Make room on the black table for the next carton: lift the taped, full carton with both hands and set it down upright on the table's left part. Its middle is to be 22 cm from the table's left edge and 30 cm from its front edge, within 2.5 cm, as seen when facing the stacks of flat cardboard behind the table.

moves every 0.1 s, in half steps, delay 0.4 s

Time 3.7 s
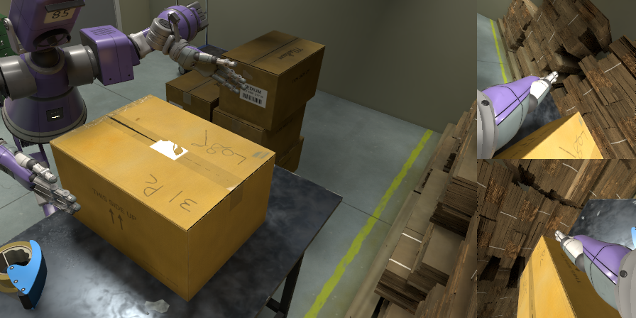C537 R422628409587507549542541419027t556604574i526640601m505650607r483645597e318668421 L492615481530529409413468461028t555396575i527360601m504346602r482355597e467609586

R513514505509490516500 L479538498496532520500
R511512503508492515500 L476540497496532520500
R511514503508492515500 L473538500496532520500
R511512503508492512500 L474536502496530520500
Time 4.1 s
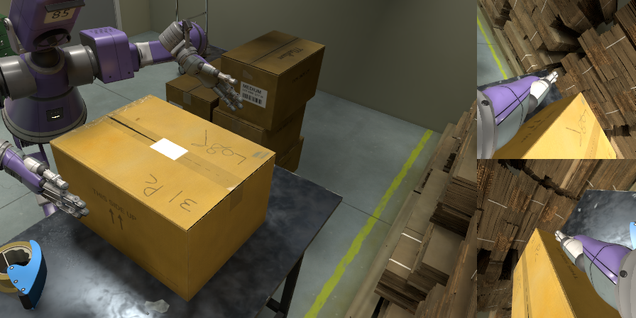C537 R424631410583512555543550425027t556604574i526640601m505650607r483645597e321665419 L488623479504528404412455483028t555396575i526360601m504346602r482355597e471634586

R511510503507492510500 L476528503498526515500
R508508503505494509500 L480522502498520513500
R504506502504496507500 L484518503500514508500
L489512502500510506500
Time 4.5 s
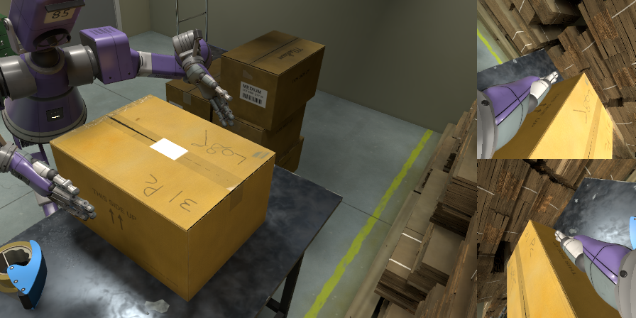C537 R426634411577516561542559431027t556604574i526640601m505650607r483645597e325662417 L483631479479524405418443504028t555396575i526360601m504346602r482355597e469654582

R501502501501498501500
hold
L500502500
hold
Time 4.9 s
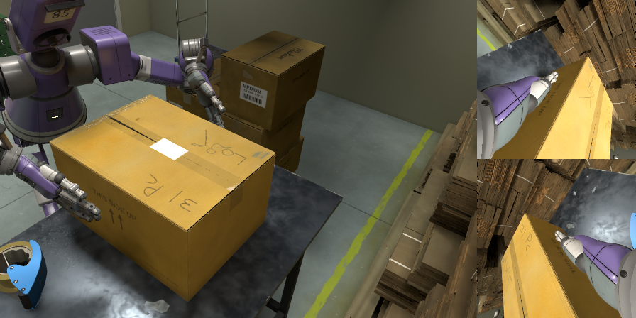C537 R428636412573519565541565436027t556604574i526640601m505650607r483645597e328660417 L478636479462520409426435517028t555396575i526360601m504346602r482355597e467662581

L500500500
R505502506 L495500491
R518502516 L488502478
R528504528 L481504464
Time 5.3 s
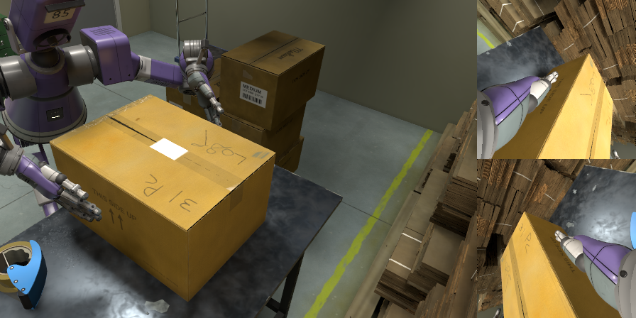C537 R428636412573519566541566437027t556604574i526640601m505650606r483645597e329660417 L477636480460519410427435518028t555396575i526360601m504346602r482355597e466663581

R531504534 L475504458
R531504537 L474502459
R528500534 L476500465
R524498529 L479500468
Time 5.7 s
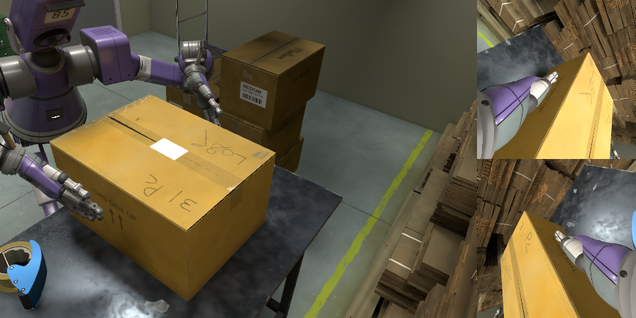C537 R430637413573519566541566437027t556604574i526640601m505650606r483645597e330660417 L476637478460519410427435518028t555396575i526360601m504346602r482355597e467661581

R521500529i501502497m500501498 L481500474i501498497e513466494
R521500529i501501498m501497503 L483500475r500501502e510476491
R520500528m501498501 L483500475m500504505r500501502e509492486
R520498528i501497503m501496504 L484498477i502504504m500504506e508504482
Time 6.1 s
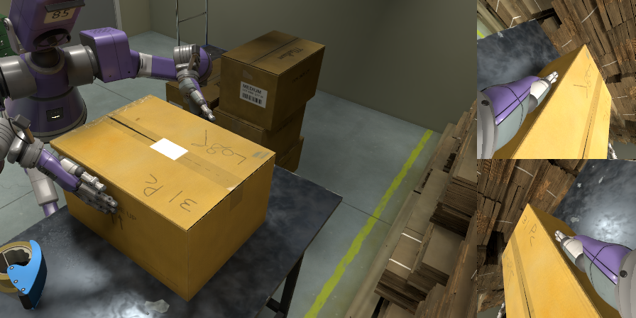C537 R435637420573519566540566436028t556604574i526641600m504652604r483645597e334661417 L471637470461520410426435518029t555396575i526358600m504346602r482355597e471654580

R519496526i502496503m501495505r500497504 L484496479i502505505r500504505
R517494525t499501500i502496504m501495505r500496505 L484496479i503505505m501508510r501506507
Ri503495504m502494505 L485496481491512505500t501501501i503506505m501509511r501507508
Li504506506m502510511r501506508
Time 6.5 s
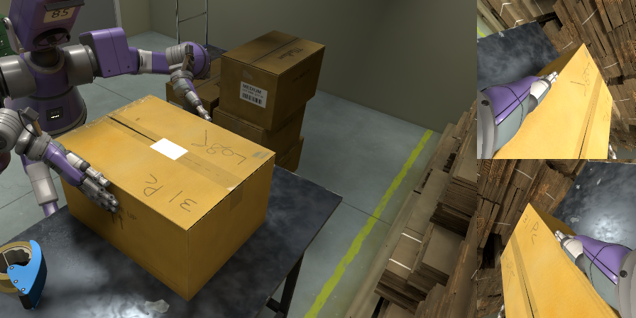C537 R437637422575522562536565433033t556604574i526646594m504657598r482648594e336660417 L469637467464522409425436514033t555396574i525353593m504342596r482351593e473646579

Rt501499501i503495504m503493506r500494507 Li504506505m502511512r501508510
Ri504496504m503491509 Lt502502502i504505504r501507509
R512494522t501498502i504494506r500492509 L484494485i504506506m502510511r501508510
R510492520t501498503m503491511r501489512 L484492485i503507507m502510512r501509511
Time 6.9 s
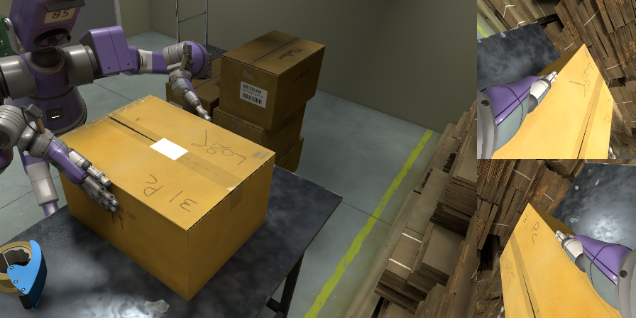C537 R438636423576523561535565432034t555605574i525648592m503659596r482649592e337659417 L469636466466523409425435511033t555395573i525352592m503341595r482351592e474646577

R510488520i503493508m503490512r501488513 L485488484t502502503i503507508m501511513r501510512
R510486520i503493509m503490513r501488514 L484486485i503507509m502512514r501511513
R512484522t501498503i503493509m503489513r501488514 L484484485i503508510m502513514r502512513
R510482523t502498502m503489513r501487514 L484484485t503503503m503514515r503512514
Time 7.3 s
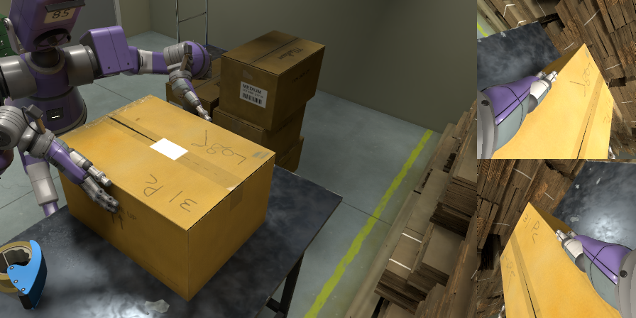C537 R438636423576523562535565433033t555605573i526648590m504658593r482650591e337659417 L469636466466523409425435511033t555395573i527353590m504341595r482350592e474646577

R512480525i503492509m504487515r502487515 L484482485i503508510m503514516r503513514
R510478526t503498502i503492509m504486515r502488513 L481478485t504504502i503509510m503515516r504514515
R510474526i504492510r503487514 L481476485t505504502i504509511m504515517
R510472526i504491510m505486515r504485516 L479474486m504517517r504516516
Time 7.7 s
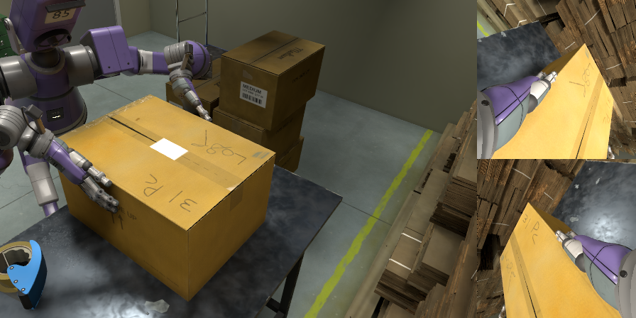C537 R438636423575523562534566433033t554605574i527646592m503658595r481649592e337659417 L469636466466523409426434511032t554395574i527353591m503342595r481351592e474645577

R509468527t504497501i504491510m506486516 L479468486m505518518r505517517
R509466527t503498500m506485517r505485516 L479468486t501500500i504511512m505519519r505518517
R509460527t500501499i504491511r506484517 L481464488t499498499i504512512r506518517
R510460529i504490511m507485516r507483517 L481462488t498497498i504512513m506519519r506518517
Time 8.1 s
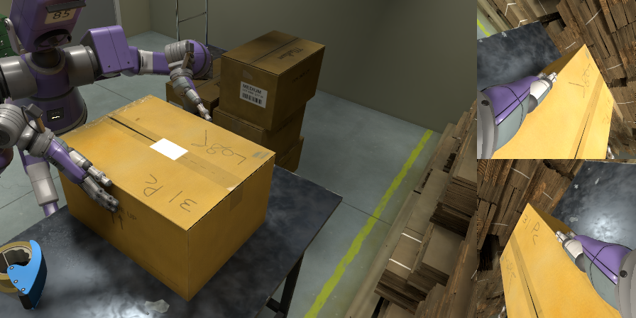C537 R439635422575523562534567434033t554604575i526646592m502657596r480648593e337658416 L470635466466524409427433510033t552396575i526354593m502342596r480352593e475645576

R510462529t498502499i503489512m507483517 L484462488i503512512m506520519r507518516
R513462529i503487514m507482518r507483517 L484464488i503512512m507521519r507518516
R514468530i503487514r508482517 L484470488t501500500
Rt501500500i503487514m507482518r508481517 Lm507520518r507518515
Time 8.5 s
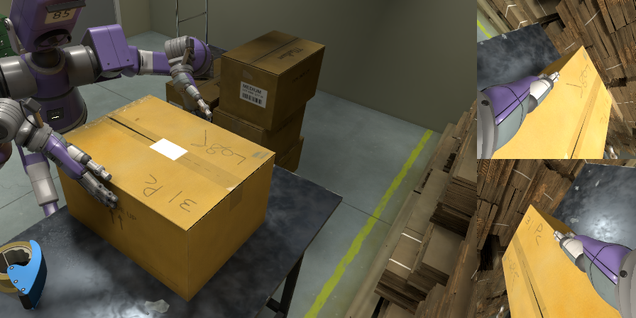C537 R438632422575524562533567434035t558602576i527646593m503657597r479648593e338655416 L470632466466524409426433510033t558398576i527355595m502344599r480354595e476644575

Ri503486514m506481518r508481518 Lt499500500
R511478533t499500500r508480517 Lm508520517
Ri503486513m507481517r508480517 Lm508520517r507517515
Rm507481518 L477480483i503510509
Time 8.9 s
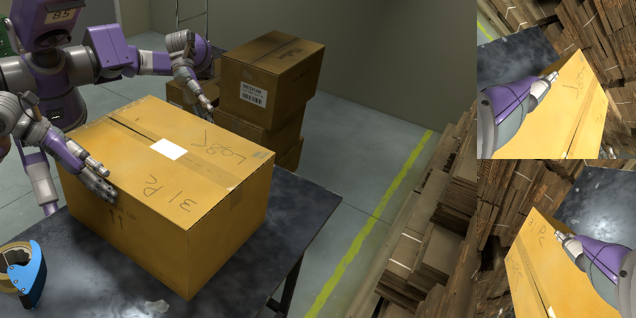C537 R439628422575524561532567434033t556604575i527645595m504656598r480647595e340653415 L470628467466524409426433510030t557396574i527357597m503346601r481356598e476643573

Rm507481517r508481517 L474480480m508520517r507517515
R511476536i503488511r509481516 L473480479i502509509r507516514
R512474537m506481517 L473478479r508516514
R512472537m506480517 L473476479m509521518
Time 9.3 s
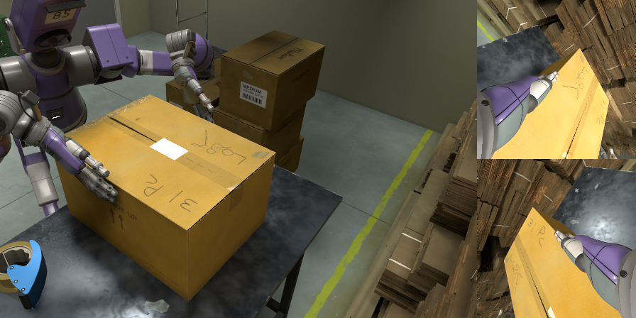C537 R439629421576524561532567433031t556604575i527644597m504655600r481645597e340653415 L471628467466525409426433509029t556396574i527357598m503347602r482356598e476643573

R514470539 L473476479
R512470537r509481517 L474474480i502510510
R512468537m507479518 L474472480m509522519
R512468537i504487512 L474470480m509523519
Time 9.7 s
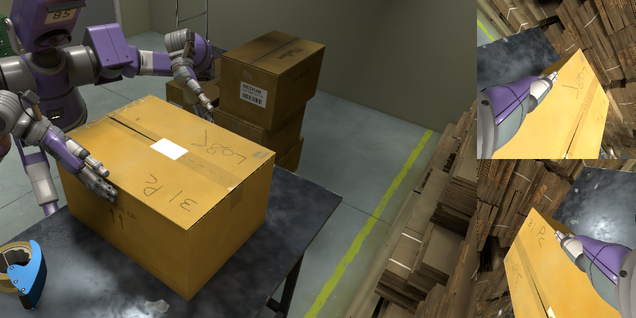C537 R439629422576525561532567433031t555604575i527644597m504654601r482645597e340652415 L470628466466525409426433509030t556396574i527356597m503346601r482355597e477643572

R512468537m507478519r509480517 L474472480r508517516
L474474480
Lm509524520r508518516
hold
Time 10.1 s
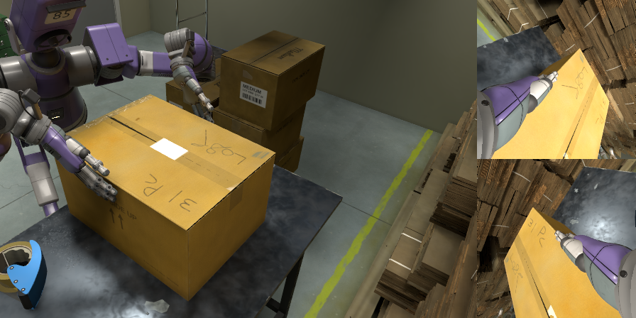C537 R439628422576525560531568433031t555604575i526644596m504655600r482646597e340652415 L470627466467526409426433508031t556396574i527356596m503345600r482355597e477643571

Rm507477520r508480517 Li504511511m509525521
Rr508479517
R511474536 L477476483m510526521r508519517
R510472532 L477476486i504512511
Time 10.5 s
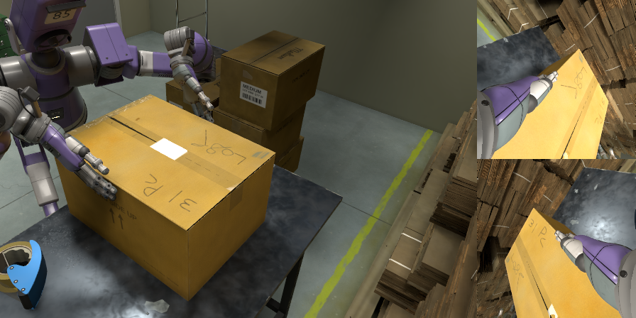C537 R439627422576525560531568433031t555604575i526644597m504655600r483645597e340651415 L470627466467526409427432508031t556396574i526355596m504345600r482354596e477643570

R508470530m507477520 L478474488m510527521
R507470529m507477519 L479474489m509526521
R507474529r506481516 L481474488i503511510
R507470529 L481472488m507526520r506518515
R508470530i503490509 L481472488i502511509m507525520
R510470529m506479517r505483514 L479474486i502509508m506524519
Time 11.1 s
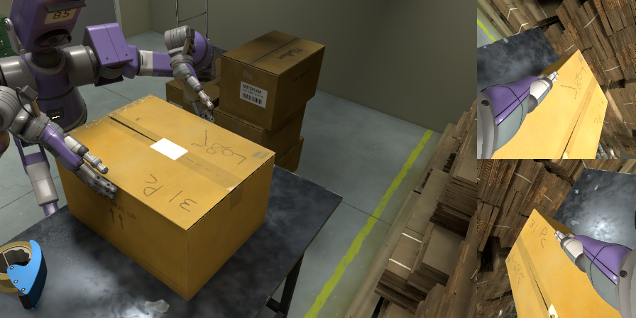C537 R438626421576525561532567433030t555604575i527642598m504653602r484644598e340651415 L470626467466525409427433508030t556396574i527357597m506346601r483355598e477643571

R508470530i503491508r505484514 L479472486r505516513
R507470529i503492508r505484513 L479470486i503508508r505515512
R507470529i504492508m506480516r505485513 Li504508508m506523518r505514512
R508470530i504492508 L479478486i503507507m506522517r504513511
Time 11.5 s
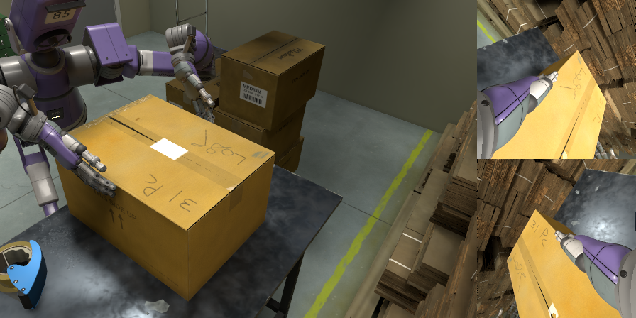C537 R438625421575524561532567434028t555604575i527641599m505652603r484643600e340650415 L471625467466525409427433509028t556396574i527359599m506348603r484357600e477642571

R510478529i503492507m506481515 L479478486i503508508m506521517
Rr504486512 Li503508507r504512510
Ri502493507m506482515 Li502506506m505520516r504511510
Ri499498502r504486512 Li500504504r504511510
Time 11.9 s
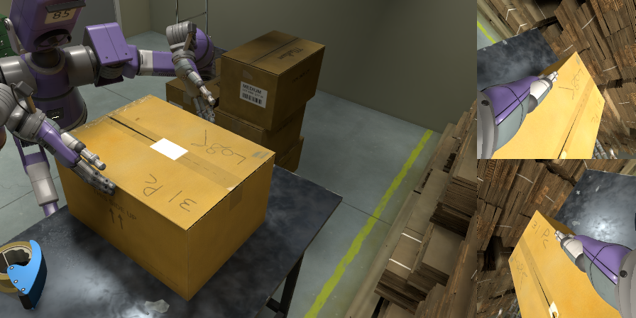C537 R437623421575524561533567434029t555604575i527642599m505652604r484643600e340649414 L471623467466524409426433510028t556396574i527359599m506349604r484358600e477642571

Ri500497503r504487511 Li499503503
R506484519i499499501 L488486492i499502502r503511510
R498486507502486487500m506482516r504487511 L496488504i499500500m505520517
R488496490499484487500i498499501r504488511 L509498519489514497500i498501501r503510509e484516539
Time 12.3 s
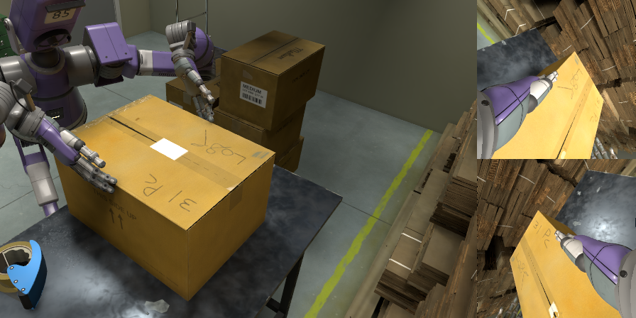C537 R437622421575524562534567433027t555604575i530638602m505652603r483643599e341649414 L471622467465524409426433511027t556396574i529362602m505347603r484357599e478642570

R477510472496482490500i498504496m506483514 L522510534492518491500i499496496e478542536
R472526458490480492500i498505494m505485512r503490508 L532528538496520487500i499495495m503517513r502508506e478564520
R474544451485478492500i499505495m502489508r499502499 L539544540499522484500i500495495m502511507r498495495e476580509
R476560449479476495500m498503498r497508493 L539560537502522482500m498494495r497491493e473582503
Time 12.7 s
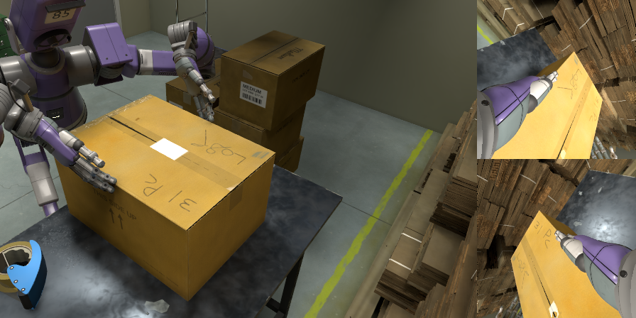C537 R437622420574523563536566434026t555604575i529638603m505650605r483640602e340649414 L471621469464522410426434513025t556396574i528362603m506350606r484360602e477642572

R481568455478476496500m495513490r496510491 L537568531504524478500m496484488r497491492
R486572464476476497500m495514488r497508492 L531572526504524475500i500500499m495485488r498494494
R492574470476476497500m497510491r499506494 L527574518504524475500m497490491
R494578473473476497500m499507492 L523578514507524475500i499500500m499493492
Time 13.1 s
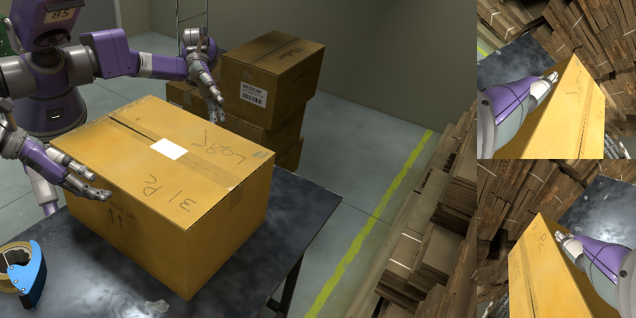C537 R431629412566525570547559434021t556604575i527644597m510634619r486634609e336652414 L478628477454526415423441524019t556396574i527357597m510368620r485364606e473652578

R498578477473476497500m500505495 L520578507507524475500r500499499
R499580482475476499500 L517580504507524475500i500500501
R504582486476478497500e511526512 L514582501505524476500
R506578492479480498500 L509580498505520479500
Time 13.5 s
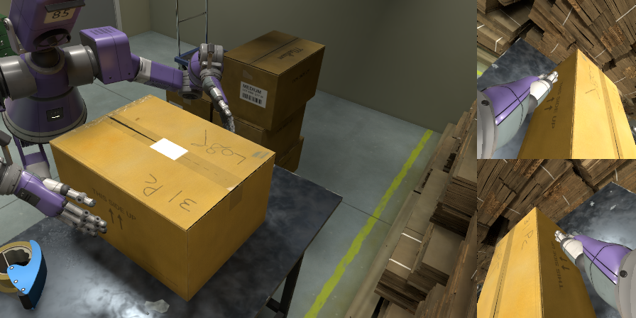C537 R428644405554536576560546435029t556604575i527644597m505650606r483644599e333657416 L484644482446536424419454536028t556396574i527356596m505350606r482356598e467666578

R509570498482484498500 L503572494504516483500i500499498
R506556500487490498500 L500556494502510487500
R504540504492494500500 L499540493502506493500
R503522503 L499524496i500499498e493512495
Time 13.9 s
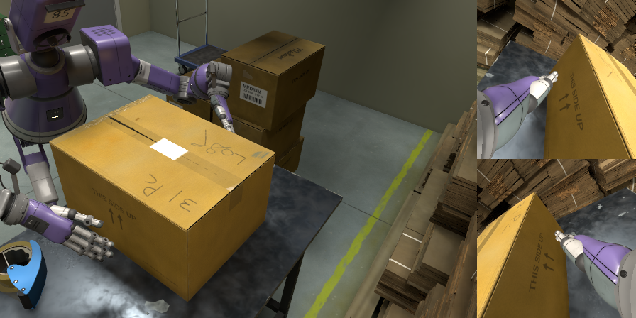C537 R428661401543549576571534438031t555604575i527644597m505654602r483645598e333662417 L487661483441549435419466548030t555396574i527356597m505347602r482355597e462672579

R503508503 Li500499498
hold
L500498500
hold
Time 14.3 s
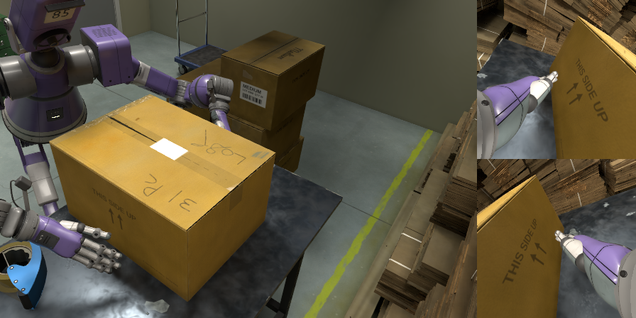C537 R429671401538555575576529441031t555604575i527644597m505654602r483645598e334666420 L487672482441554440420471553029t555396574i526358599m505347602r482355597e459676579

Lt506506501i499507507m500512511r502510510
Lt507510504i497515513m499517515r503515514
Lt524519506i497515512m499517514r503516513
Lt536532503m499519511r502518512
Lt533534502m500519510r501518510
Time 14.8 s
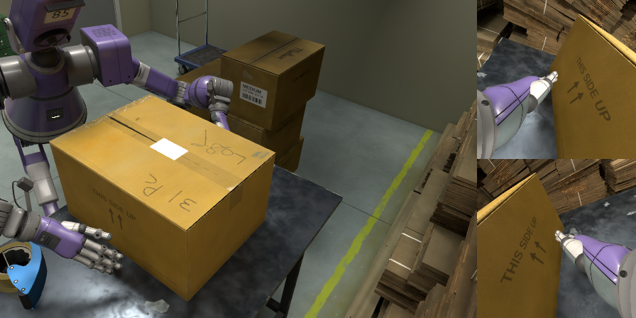C537 R429672402538555575575529441031t555604575i527644597m505654602r483645598e334666420 L487672482441554440420471553028t555396574i526359600m505347602r482355597e459677578

Lt522533502m500516507r501519508
Lt514533501m500512504r501516506
Lt507534506m500508501r501513503
Lt499536509m500506500r500509501
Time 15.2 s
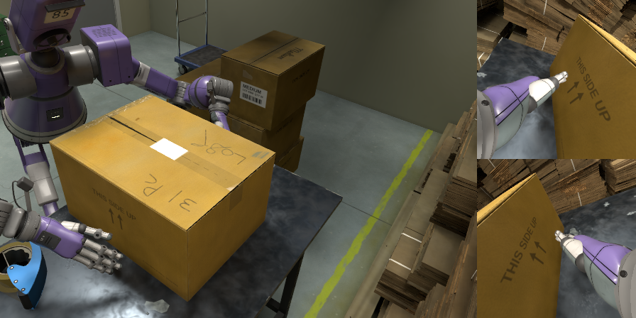C537 R429672402538555575575529441031t555604575i527644597m505654602r483645598e334666420 L487672482441554440420471553028t580416580i523379617m504368619r486375614e459677578

Lt494539509m500506499r500506500
Lt492535506m500506499r500506499
Lt489524507m500505499r500506499
Lt485514510r500506499
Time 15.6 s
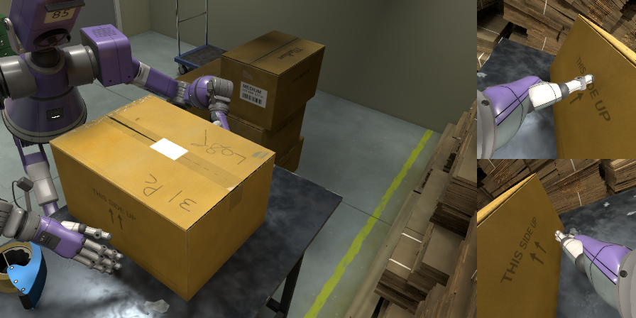C537 R429672402538555575575529441031t555604575i527644597m505654602r483645598e334666420 L487672482441554440420471552061t604459583i523380617m504387626r487397623e459677578

Rt506494501i498490510m500492508r501490509 Lt484508512m500501500r500505499
Rt507491503m499484515r503484514 Lt483505511
Rt524481505i498491509m499483514r503484513 Lt483503510
Rt536469503i499492507m499482513r502482511 Lt480503510
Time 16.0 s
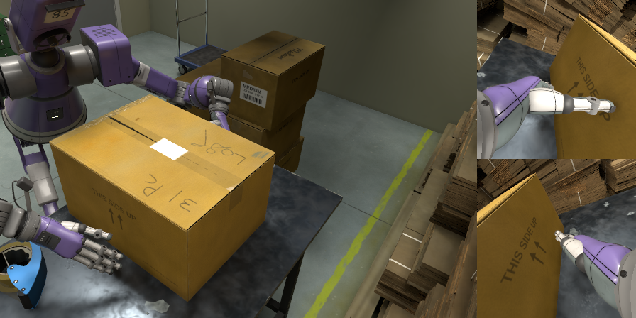C537 R429672402538555575575529441031t555604575i527644597m505654602r483645598e334666420 L487672482441554440420471552096t595503594i523380617m504395625r487406623e459677578

Rt534466502i499491507m500484509r501482510 Lt477503510
Rt523466502i499492506m500487506r501481508 Lt477502508
Rt512467504m500492503r501482506 Lt478501506
Rt505465507m500493502r501487503 Lt479500504
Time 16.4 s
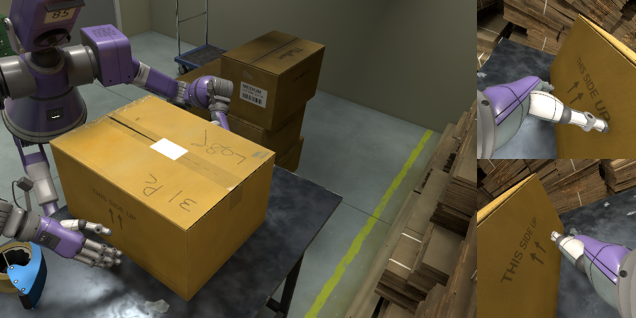C537 R429672402538555575575529441028t566594578i525634607m504639616r485630611e334666420 L487672482441554440420471552096t573511609i523380617m504396625r487411622e459677578

Rt500463508m500493501r500491501 Lt479499503
Rt496460506m500494501r500493500 Lt478498502
Rt493466505m500494500r500494499
Rt489477507m500494500r500494499
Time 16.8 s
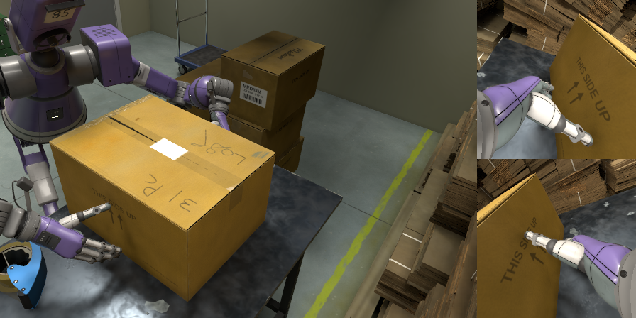C537 R429672402538555575575529441057t602552582i524625614m504621625r487606622e334666420 L487672482441554440420471552096t544514620i523380617m504396625r487411622e459677578

Rt486487510m500494500r500495499 Lt498500500
R499502496t484493512m500494499r500496499 L500502500
R495508491t483495512m500495499 L500508500
R492514491500502500500t482496511 L499514499500498500500
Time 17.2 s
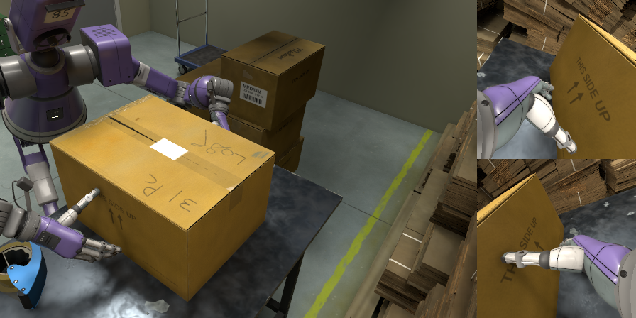C537 R429672402538555575575529441096t599504591i523624615m504613626r487594623e334666420 L487672482441554440420471552096t517512623i523380617m504396625r487411622e459677578

R493522493500504500500t481497510 L497522497500496500500
R497528500500504500500t480498509 L493528495500496500500
R505532509500504500500t480498507 L490532492500496500500
R510532517500504500500t479499506 L491532490500496500500
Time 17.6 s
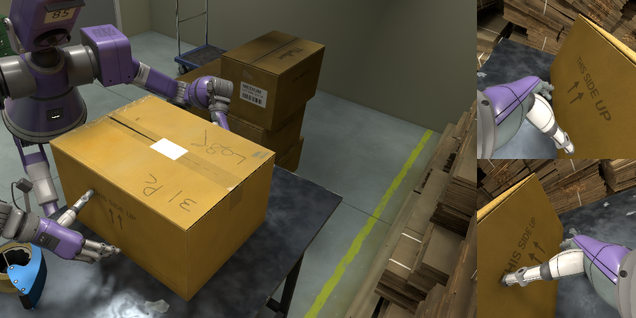C537 R429673401538555575575529441096t580490605i523624615m504605626r487589622e334666420 L487673482441554440420471552096t515512623i523380617m504396625r487411622e458677578

R517524525500504500500t478500505 L491524487500496500500
R517518525500504500500t476501504 L491518490
R511508515t477501502 L495508494
Rt477504501
